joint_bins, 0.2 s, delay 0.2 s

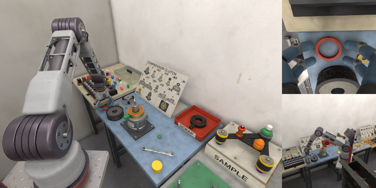R joints -5 57 96 1 27 52, 829 49 16, 0 1 -100, 66 -75 -1, 56, tips 19 -36 136, 18 36 136, -18 36 136, -18 -36 136. Torso joints 479. Base. Camera -16 -313 709, 82 9 -56, 7 -100 -6

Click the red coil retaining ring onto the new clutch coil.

128 130 127 128 127 128 90 128 131 126 128 126 126 128 126 126 128 130 126 128 128 128 128
